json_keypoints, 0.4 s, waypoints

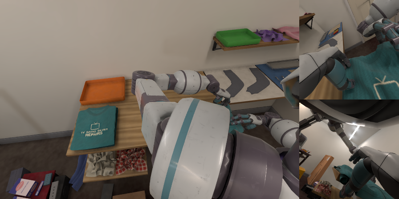R 599 -15 801, -47 76 -45, -24 39 89, 110, tips 21 -8 153, 30 123 155, 5 123 155. L 741 104 813, -1 1 -100, -66 75 1, 50, tips 21 -23 153, 30 -93 154, 5 -93 154. Base. Camera -133 181 1660, 62 35 -71, 43 -90 -6
{"right": {"points": [655.2, -106.1, 855.4, 614.8, -40.0, 743.0, 583.8, 10.2, 859.1], "thumb": [21.0, -7.7, 153.0], "index": [30.2, 123.4, 154.7], "middle": [5.3, 122.6, 154.6]}, "left": {"points": [741.8, 101.7, 932.9, 718.0, 129.8, 813.5, 764.3, 77.2, 812.4], "thumb": [21.4, -22.7, 153.0], "index": [30.5, -92.9, 154.5], "middle": [5.4, -93.4, 154.2]}, "base": [0.0, 0.0, 0.000]}

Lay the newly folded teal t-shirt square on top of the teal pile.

{"right": {"points": [661.4, -116.2, 871.6, 620.9, -49.7, 759.5, 590.0, 0.1, 875.6], "thumb": [21.1, -6.9, 153.0], "index": [30.1, 122.6, 154.7], "middle": [5.4, 122.7, 154.6]}, "left": {"points": [741.9, 101.6, 932.6, 718.2, 129.5, 813.1, 764.2, 77.3, 812.1], "thumb": [21.4, -22.8, 152.9], "index": [29.5, -93.9, 154.5], "middle": [5.4, -93.6, 154.3]}}
